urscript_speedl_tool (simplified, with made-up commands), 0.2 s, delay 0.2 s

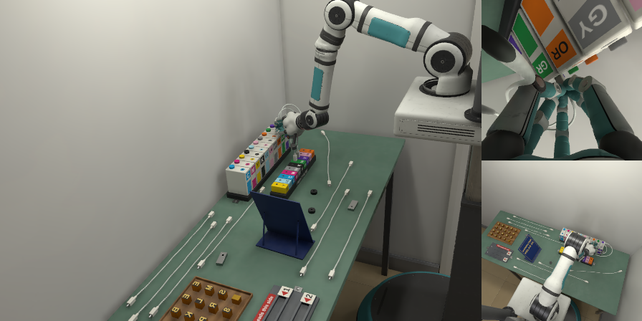R 84 827 1782, -53 45 72, -29 -89 34, 4, tips 0 -3 139, 12 0 146, 10 11 145, -6 10 145, -9 0 151. Base. Camera 1775, -5 48 88, 99 10 0

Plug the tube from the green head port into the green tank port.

speedl(in_tool([0.002, 0.058, 0.001, 0.35, 0.04, 0.04]), a=5)
rq_move(243)
set_thumb([0.000, 0.000, 0.000])
set_index([0.000, 0.000, 0.000])
set_middle([0.000, 0.000, 0.000])
set_ring([0.000, 0.000, 0.000])
set_little([0.000, 0.000, 0.000])
set_base([0.000, 0.000, 0.00])
